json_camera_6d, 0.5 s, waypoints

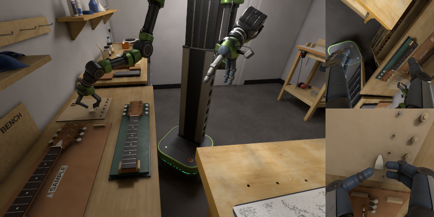R -426 -6 948, -1 84 55, 95 -17 27, 23, tips 0 -21 130, 12 20 131, -12 20 131. L 217 -112 624, -22 89 40, -78 8 -62, 126, tips 0 75 145, 12 -74 147, -12 -74 147. Base. Camera 557, -2 -83 -56
{"right": {"position": [-0.426, -0.006, 0.948], "rotation": [-0.323, -0.519, 0.791, 0.946, -0.173, 0.273], "gripper": 0.023, "thumb": [0.000, -0.021, 0.130], "index": [0.012, 0.020, 0.131], "middle": [-0.012, 0.020, 0.131]}, "left": {"position": [0.217, -0.112, 0.624], "rotation": [0.582, 0.446, -0.680, -0.783, 0.082, -0.617], "gripper": 0.126, "thumb": [0.000, 0.075, 0.145], "index": [0.012, -0.074, 0.147], "middle": [-0.012, -0.074, 0.147]}, "base": [0.000, 0.000, 0.000]}

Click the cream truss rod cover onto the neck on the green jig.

{"right": {"position": [-0.427, 0.015, 0.963], "rotation": [-0.349, -0.515, 0.783, 0.937, -0.186, 0.295], "gripper": 0.024, "thumb": [0.000, -0.021, 0.130], "index": [0.012, 0.020, 0.131], "middle": [-0.012, 0.020, 0.131]}, "left": {"position": [0.217, -0.112, 0.624], "rotation": [0.582, 0.445, -0.680, -0.783, 0.082, -0.617], "gripper": 0.126, "thumb": [0.000, 0.075, 0.145], "index": [0.012, -0.074, 0.147], "middle": [-0.012, -0.074, 0.147]}, "base": [0.000, 0.000, 0.000]}
